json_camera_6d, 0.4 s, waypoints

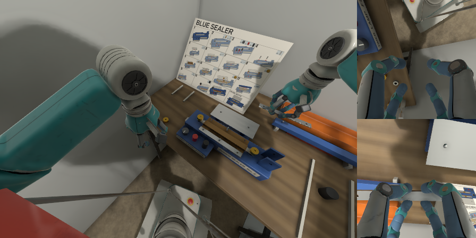R 358 -28 429, -1 56 83, -22 -81 54, 24, tips 0 -18 122, 18 0 122, 0 19 123, -19 0 122. L -91 47 373, -1 58 82, -11 81 -57, 48, tips 0 31 123, 31 0 123, 0 -31 123, -31 0 123. Base. Head 20 55. Camera 455, 0 -57 -82
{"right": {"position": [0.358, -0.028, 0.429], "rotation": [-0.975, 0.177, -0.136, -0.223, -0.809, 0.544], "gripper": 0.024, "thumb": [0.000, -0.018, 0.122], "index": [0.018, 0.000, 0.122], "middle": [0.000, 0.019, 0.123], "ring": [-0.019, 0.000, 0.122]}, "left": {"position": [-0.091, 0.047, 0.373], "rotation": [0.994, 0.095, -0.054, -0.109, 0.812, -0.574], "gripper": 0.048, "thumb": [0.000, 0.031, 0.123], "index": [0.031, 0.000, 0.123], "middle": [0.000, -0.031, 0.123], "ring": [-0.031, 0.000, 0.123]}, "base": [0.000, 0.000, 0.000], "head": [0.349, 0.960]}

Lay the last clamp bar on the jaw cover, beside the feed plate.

{"right": {"position": [0.216, -0.049, 0.438], "rotation": [-0.976, 0.182, -0.118, -0.217, -0.806, 0.551], "gripper": 0.009, "thumb": [0.000, -0.009, 0.118], "index": [0.005, 0.000, 0.116], "middle": [0.000, 0.004, 0.116], "ring": [-0.005, 0.000, 0.116]}, "left": {"position": [-0.091, 0.047, 0.373], "rotation": [0.994, 0.095, -0.054, -0.109, 0.812, -0.574], "gripper": 0.049, "thumb": [0.000, 0.031, 0.122], "index": [0.032, 0.000, 0.123], "middle": [0.000, -0.032, 0.123], "ring": [-0.031, 0.000, 0.123]}, "base": [0.000, 0.000, 0.000], "head": [0.349, 0.960]}
